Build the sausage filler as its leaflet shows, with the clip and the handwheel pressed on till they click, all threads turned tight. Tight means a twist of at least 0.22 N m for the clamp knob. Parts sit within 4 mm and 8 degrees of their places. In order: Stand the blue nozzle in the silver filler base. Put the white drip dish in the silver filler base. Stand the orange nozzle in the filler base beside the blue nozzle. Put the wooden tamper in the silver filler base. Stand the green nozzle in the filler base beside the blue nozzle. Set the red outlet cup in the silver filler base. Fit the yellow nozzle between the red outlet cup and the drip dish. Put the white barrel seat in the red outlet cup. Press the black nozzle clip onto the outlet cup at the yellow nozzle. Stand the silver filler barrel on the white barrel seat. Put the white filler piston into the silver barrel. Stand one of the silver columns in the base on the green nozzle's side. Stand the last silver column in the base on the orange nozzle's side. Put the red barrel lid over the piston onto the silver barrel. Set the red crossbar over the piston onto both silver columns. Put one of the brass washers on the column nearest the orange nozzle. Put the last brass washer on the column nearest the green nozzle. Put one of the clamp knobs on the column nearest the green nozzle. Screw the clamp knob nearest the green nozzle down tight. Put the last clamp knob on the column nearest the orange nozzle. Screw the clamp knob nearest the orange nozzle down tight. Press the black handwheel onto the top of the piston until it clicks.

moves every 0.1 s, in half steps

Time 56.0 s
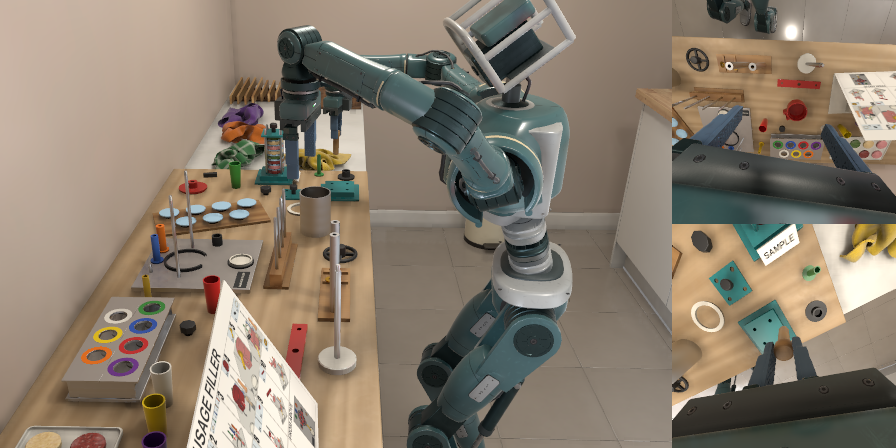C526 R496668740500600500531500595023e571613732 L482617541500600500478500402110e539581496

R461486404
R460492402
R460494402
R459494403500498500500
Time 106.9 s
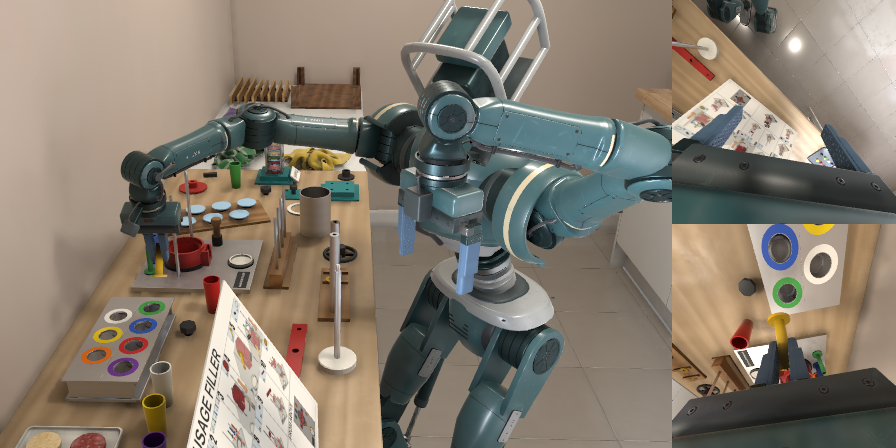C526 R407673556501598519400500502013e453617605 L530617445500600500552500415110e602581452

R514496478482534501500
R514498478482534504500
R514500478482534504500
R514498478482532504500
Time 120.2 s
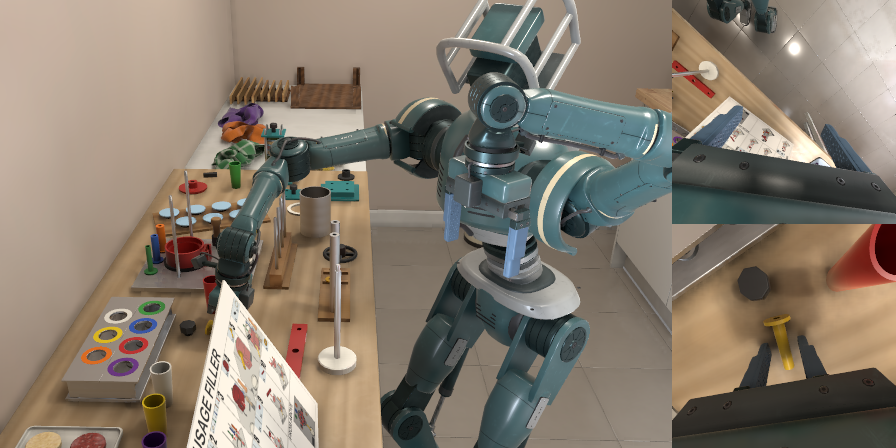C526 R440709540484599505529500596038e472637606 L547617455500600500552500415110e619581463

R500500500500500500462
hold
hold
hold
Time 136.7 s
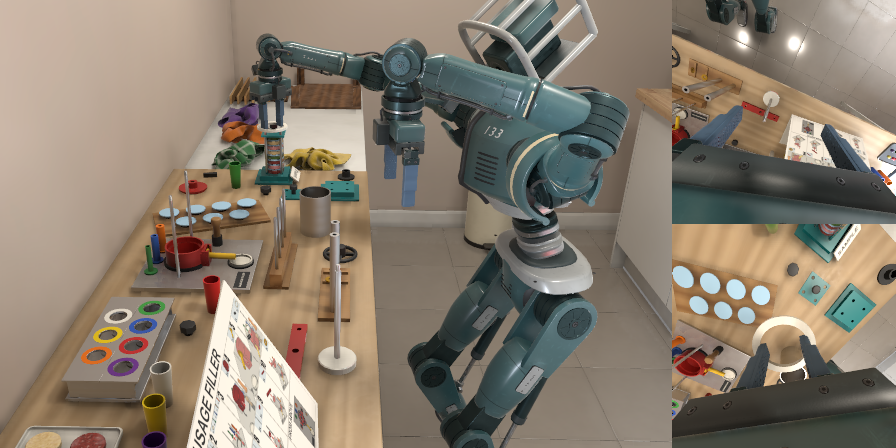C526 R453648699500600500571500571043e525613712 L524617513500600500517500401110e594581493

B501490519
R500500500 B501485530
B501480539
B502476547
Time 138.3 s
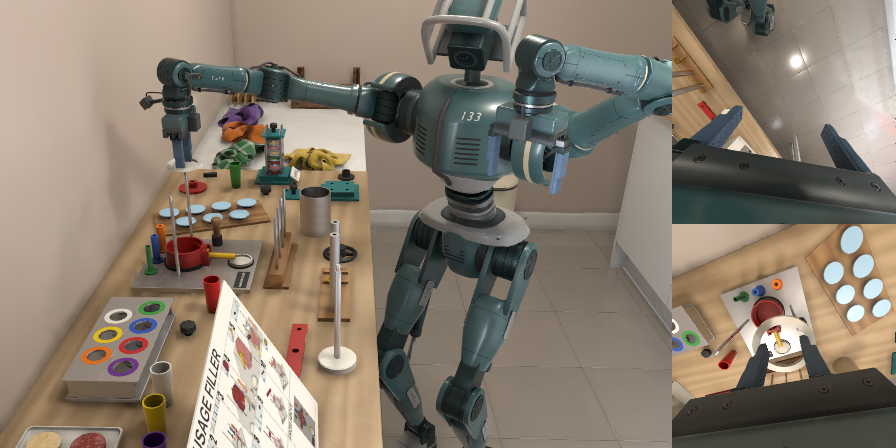C526 R407648623501600500510500599043e456613679 L580617524500600500575500434110e646581551

B502480540
B501484531
B501489521
B500494512
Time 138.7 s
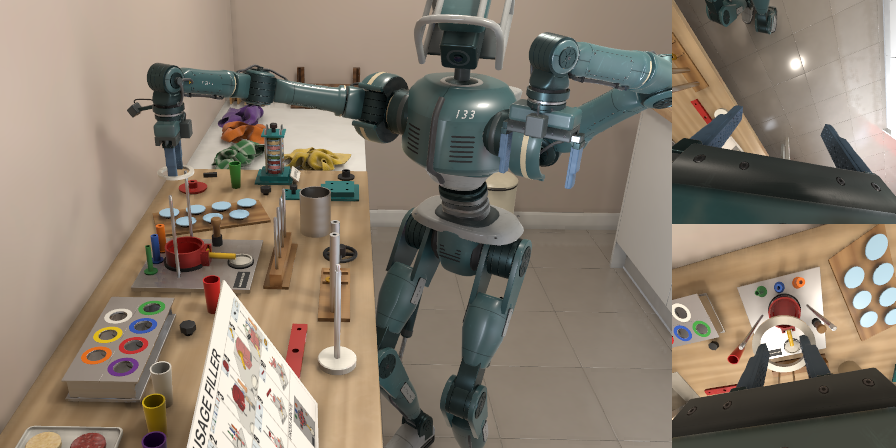C526 R405648612501600500502500600043e448613671 L585617528500600500580500441110e650581562

hold
hold
hold
hold
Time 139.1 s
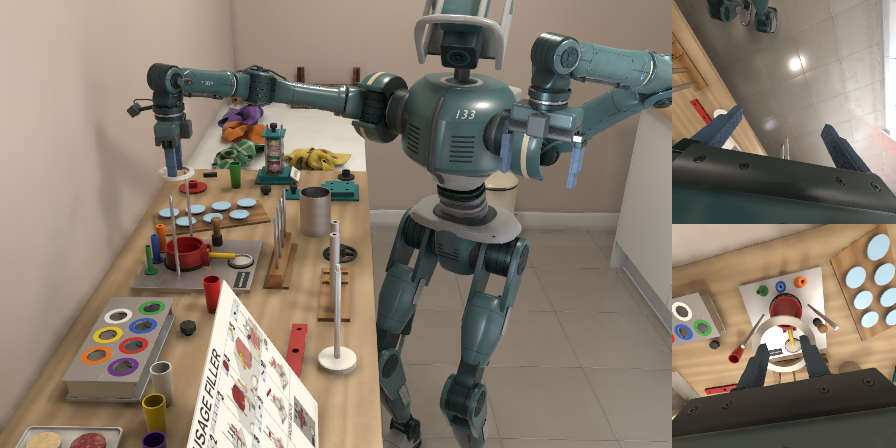C526 R405648612500600500502500600043e448613671 L586617528500600500581500441110e650581562

R500514500
R502530501
R500554503
R499572504
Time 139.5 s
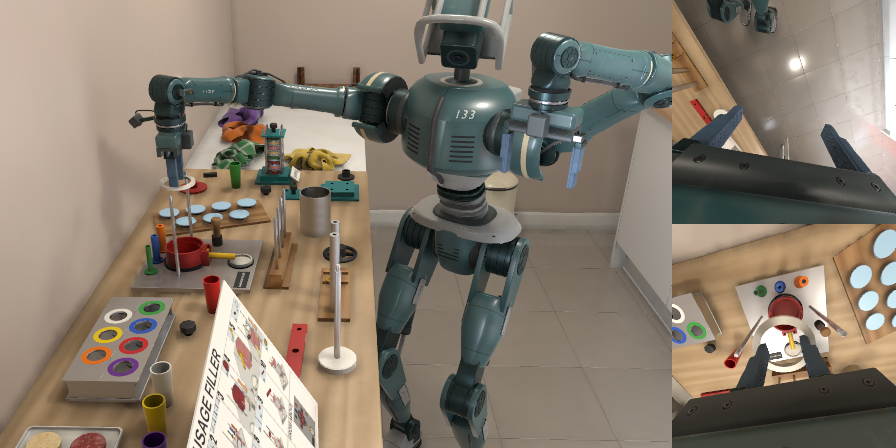C526 R405656612500600500502500600043e447616672 L586617528500600500581500441110e650581562

R500584503500502500500
R502590504
R502596504
R502594504
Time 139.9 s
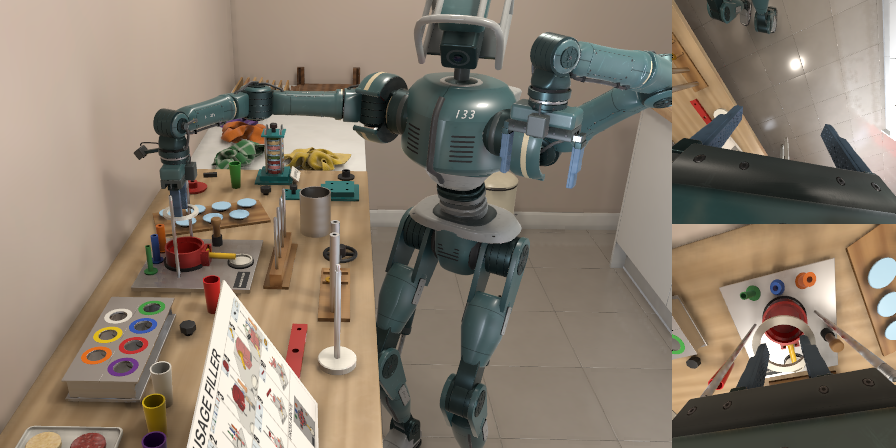C526 R405676613500600500503500600043e446624676 L586617528500600500581500441110e650581562

R502588504
R502574501
R500554500
R500536500
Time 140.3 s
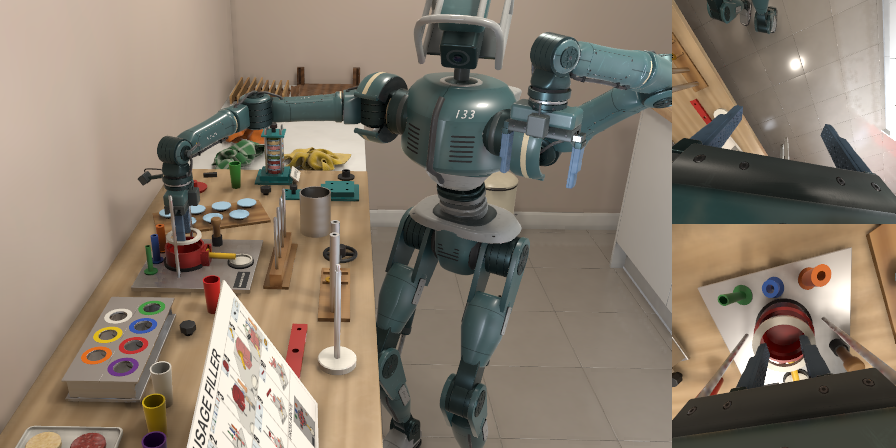C526 R406690613500600500503500600043e446630677 L586617528500600500581500441110e650581562

R500518500
hold
hold
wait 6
R499504502
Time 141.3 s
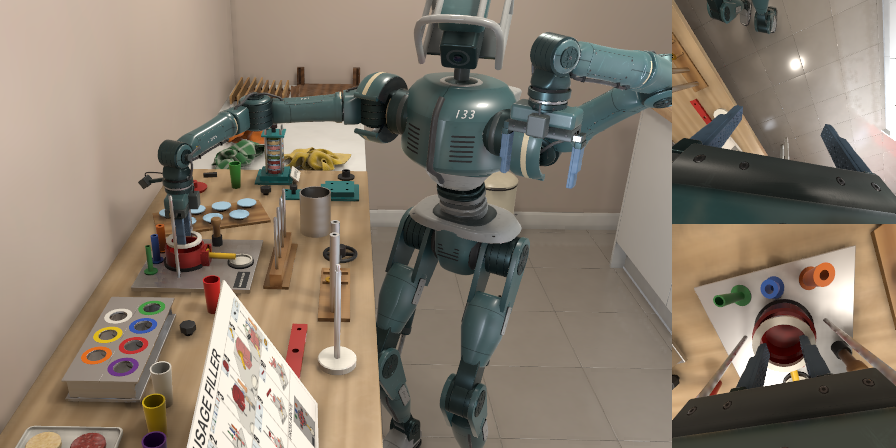C526 R406692613500600500503500600043e446631677 L586617528500600500581500441110e650581562

R499510502499502502500
R499512502
R499512502
R499510502
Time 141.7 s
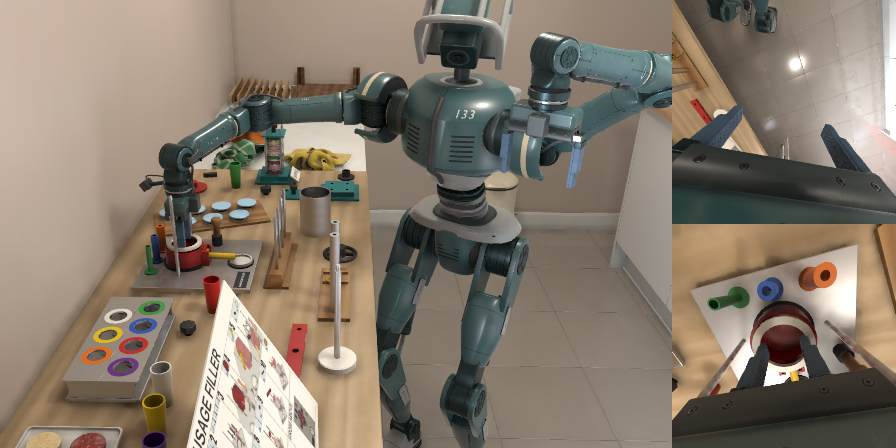C526 R405694613500600499503501600043e446632677 L586617528500600500581500441110e650581562

R500510500
R500510500
R500510500
R500510500
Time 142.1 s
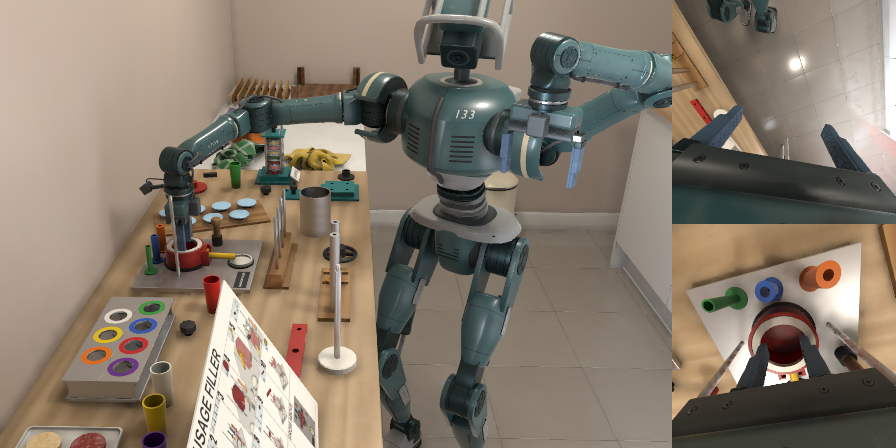C526 R405696613500600499503501600043e446632677 L586617528500600500581500441110e650581562

R500510500
R500510500
hold
R500502500
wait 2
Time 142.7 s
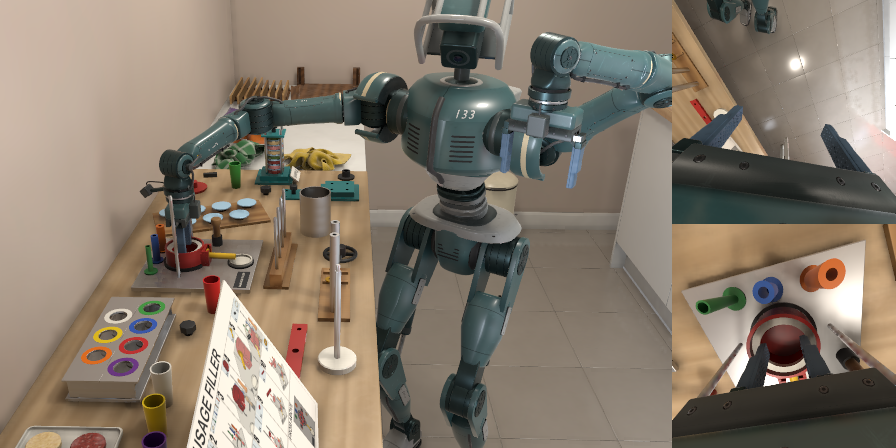C526 R405698613500600499503501600043e446633677 L586617528500600500581500441110e650581562

R500502500500498500490
R500502500500498500490
R500502500500500500490
R501500498499500502496
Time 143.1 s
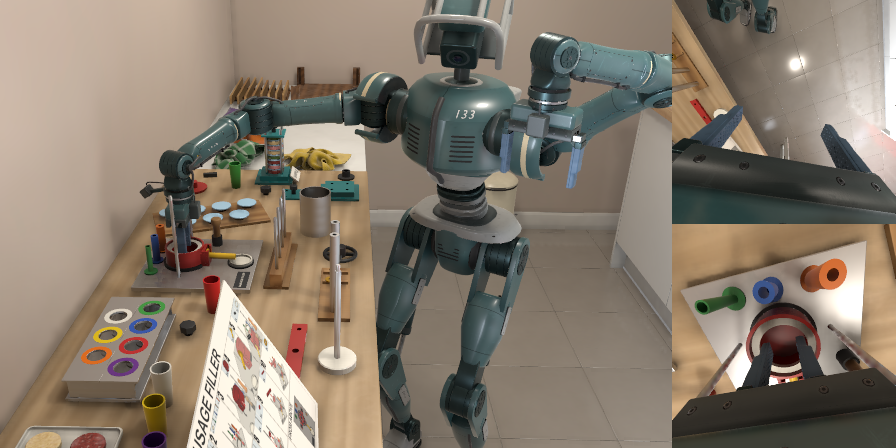C526 R405698613500600499503501600032e446633677 L586617528500600500581500441110e650581562

R501490498
R500474500
R499450502
R499422502
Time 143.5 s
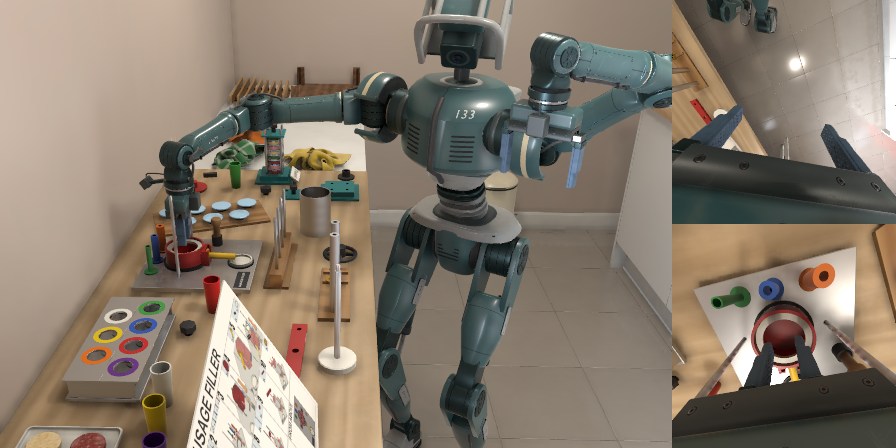C526 R405690614499600499503501600030e446631678 L586617528500600500581500441110e650581562

R500400500
R504392501501498498500e501452498
R509392504501494498510e504452505
R517398510500484500500e502462511
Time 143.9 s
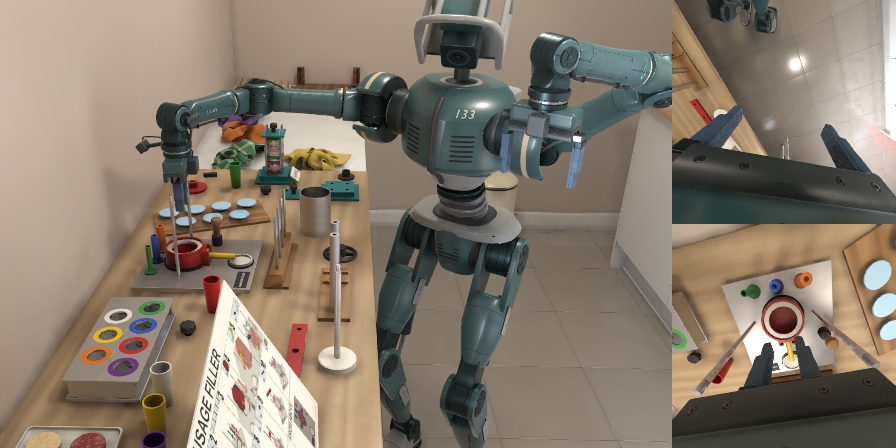C526 R407667614499600499499501600034e446622679 L586617528500600500581500441110e650581562

R522412514500478500517
R521434515500476500500
R520450517501474498506
R519460521501470498500
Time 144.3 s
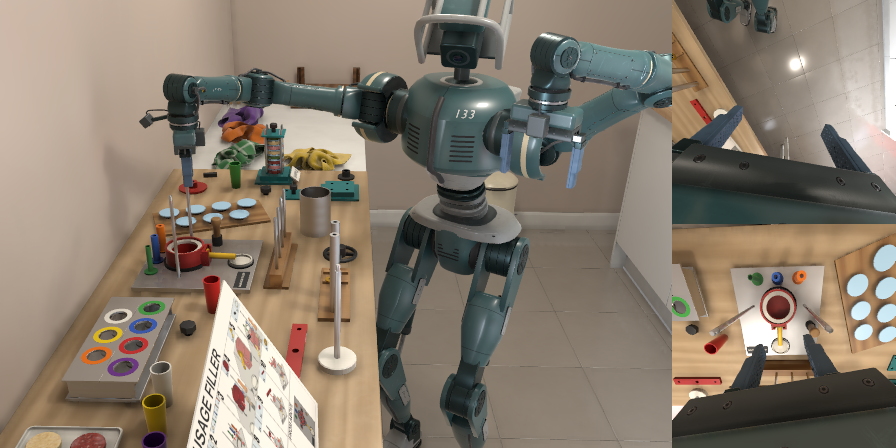C526 R412654618500600499480501598053e446617682 L586617528500600500581500441110e650581562

R515468523500464500503
R508478526500462500500
R501486526500462500503
R494490525500462500500
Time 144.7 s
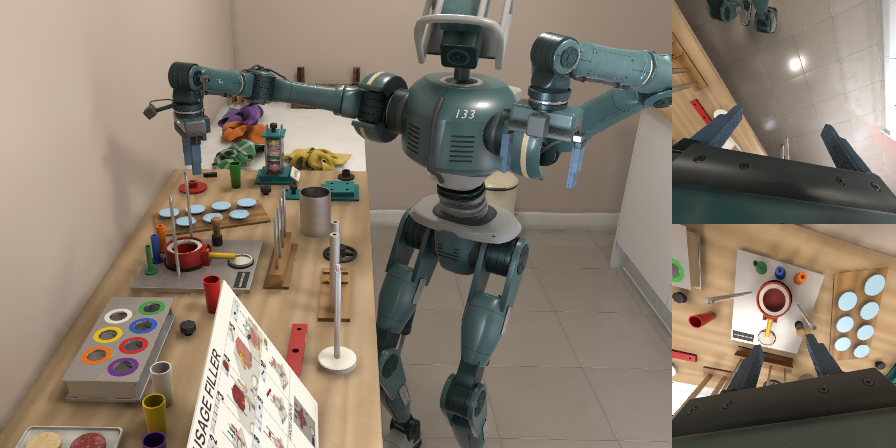C526 R413649623500600499453501588059e446617687 L586617528500600500581500441110e650581562

R485492524501462498500
R477496525501464498500
R468500526500462500503
R461500526500462500500
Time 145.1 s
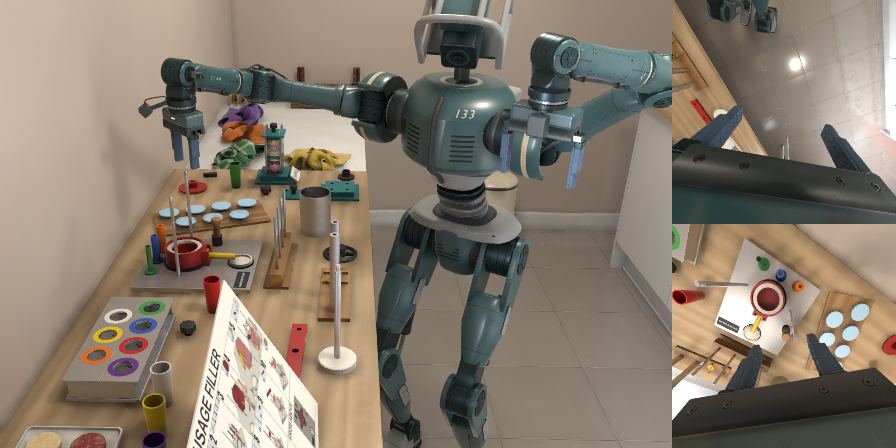C526 R407648629500600499431501572062e447617689 L586617528500600500581500441110e650581562

R455500524500462500500
R451500523502464501500
R453500520502470501500
R464500516500478500500
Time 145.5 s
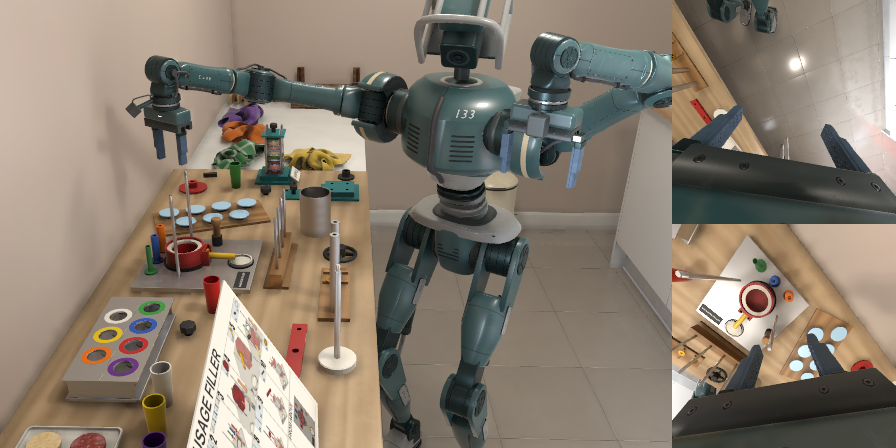C526 R398648633500600499416501554062e446616687 L586617528500600500581500441110e650581562

R477500508500486500503
R489500505
hold
hold
hold
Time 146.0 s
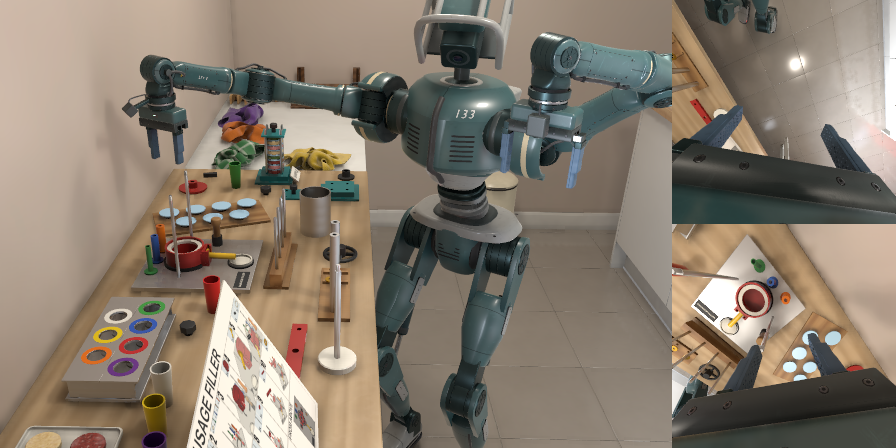C526 R396648634500600499413501550065e446616685 L586617528500600500581500441110e650581562

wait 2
B499499497
B495494486
B488486470
B482479455
